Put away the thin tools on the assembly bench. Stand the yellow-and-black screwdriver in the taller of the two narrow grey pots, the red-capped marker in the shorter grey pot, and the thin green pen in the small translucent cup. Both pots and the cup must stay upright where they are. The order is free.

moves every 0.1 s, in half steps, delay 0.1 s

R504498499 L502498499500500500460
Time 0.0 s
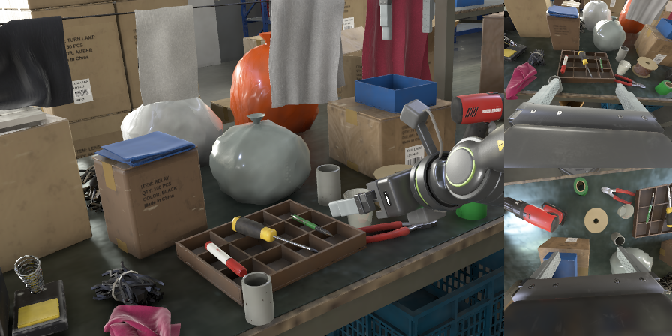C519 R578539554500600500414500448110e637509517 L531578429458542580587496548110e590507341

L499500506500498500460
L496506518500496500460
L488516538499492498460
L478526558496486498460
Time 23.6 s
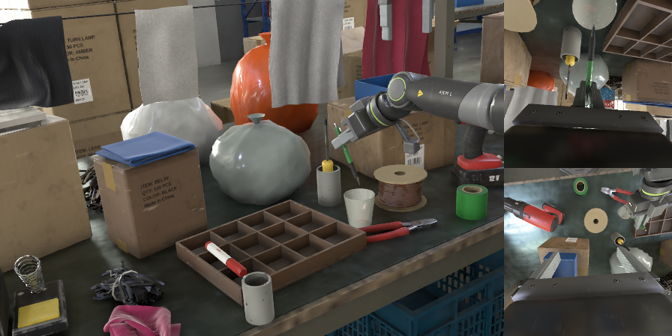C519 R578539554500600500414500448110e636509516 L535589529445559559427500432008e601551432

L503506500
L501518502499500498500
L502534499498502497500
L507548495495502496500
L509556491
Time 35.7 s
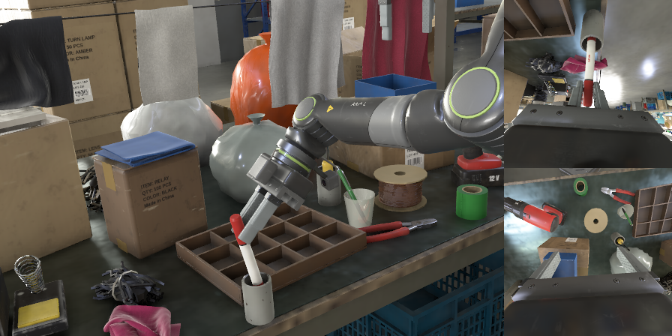C519 R578539554500600500414500448110e636509517 L484596439437572472540500409019e563540398

L510542503
L507532500
L504520499
L504508499
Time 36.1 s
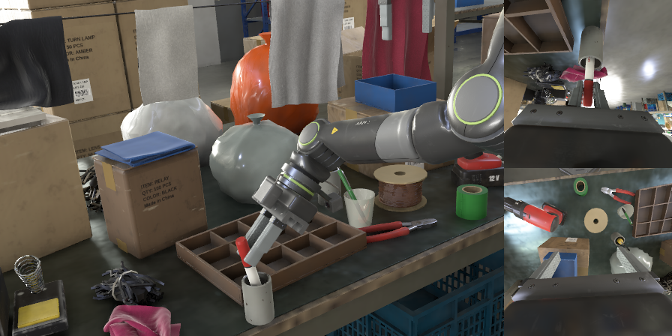C519 R578539554500600500414500448110e636509516 L485606440437572472540500408019e566542402

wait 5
L502498499
hold
L502498499
hold
hold
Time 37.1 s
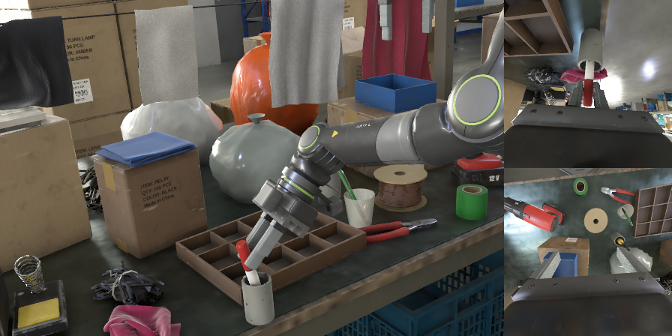C519 R578539554500600500414500448110e636509516 L485607440437572472540500408019e566542403

L503498500500500500526
hold
hold
hold
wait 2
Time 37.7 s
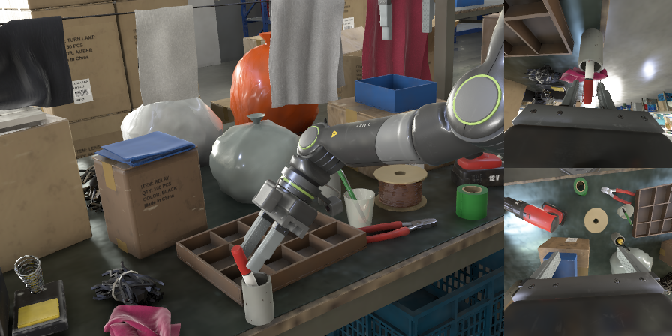C519 R578539554500600500414500448110e636509516 L485607440437572472540500408042e566543403

hold
hold
L510488500
L519476506
L534462513
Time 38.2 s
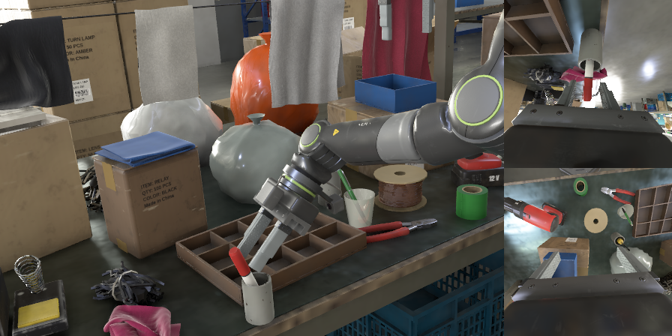C519 R578539554500600500414500448110e636509516 L486605440437572472540500408045e566543403

L547448518
L552436522
L552432522500500500500
L546434519
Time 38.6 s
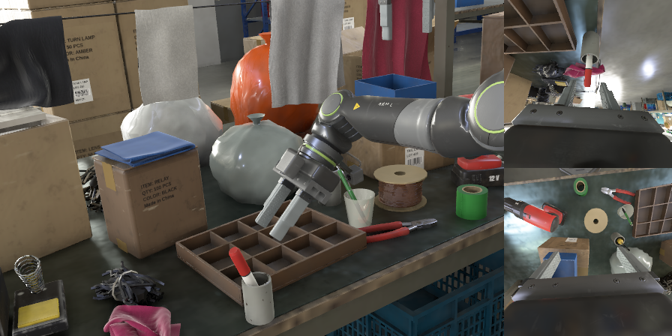C519 R578539554500600500414500448110e636509516 L496593445437573473540500408045e571544399

L537442513
L523460508
L513476505
L507486503
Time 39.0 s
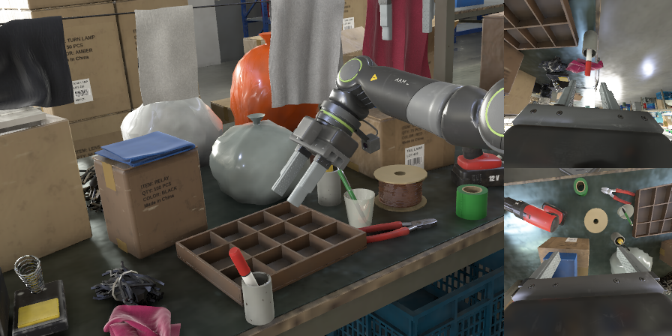C519 R578539554500600500414500448110e636509517 L502583447437573473540500408045e574545399

hold
L503498500
hold
hold
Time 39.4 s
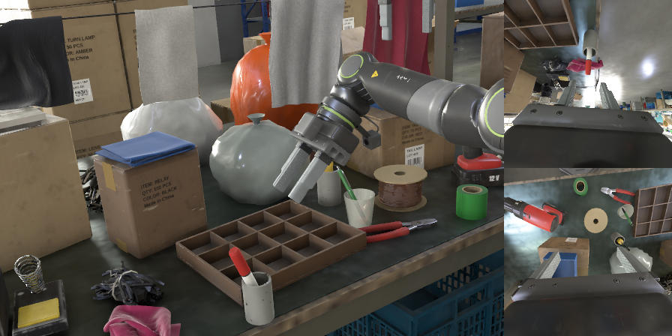C519 R578539554500600500414500448110e636509516 L503582448437573473540500408045e574545399

hold
hold
hold
hold
